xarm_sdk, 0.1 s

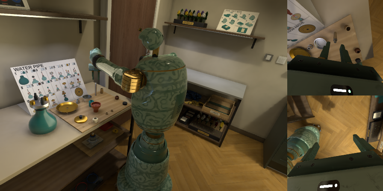R 192 -569 175, 0 0 -100, 0 -100 0, 110. L 617 -1 176, 0 0 -100, -65 -76 0, 32. Base. Camera -384 918 716, 44 -78 -44, -83 -54 13
right.set_servo_cartesian([191.7, -568.5, 174.6, 180.0, 0.1, 0.0])
right.set_gripper_position(850)
left.set_servo_cartesian([617.3, -0.8, 175.9, -179.9, -0.1, -40.6])
left.set_gripper_position(249)
base.move(0.0, 0.0, 0.0)

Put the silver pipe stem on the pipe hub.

right.set_servo_cartesian([191.7, -568.6, 174.6, 180.0, 0.0, 0.0])
left.set_servo_cartesian([617.9, -2.1, 165.6, -179.7, -0.2, -40.1])
base.move(0.1, -0.2, 0.0)
